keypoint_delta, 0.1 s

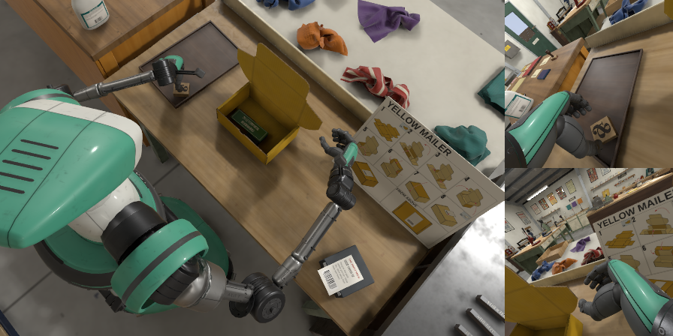R 285 1000 462, -43 47 77, 87 0 49, 29, tips 15 25 124, 22 69 125, 4 69 125, -12 68 121, -28 70 109. L -192 1108 716, 0 100 0, 1 0 -100, 59, tips 15 -10 124, 21 -84 125, 4 -84 125, -13 -84 122, -28 -87 109. Base. Camera 1183, 5 94 34, 100 -5 0

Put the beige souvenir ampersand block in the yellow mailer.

R500500500t500500500i500500500m500500500l500500500 L501503499500500496500500505t500500500i499501499m500500500r500500500l500500500
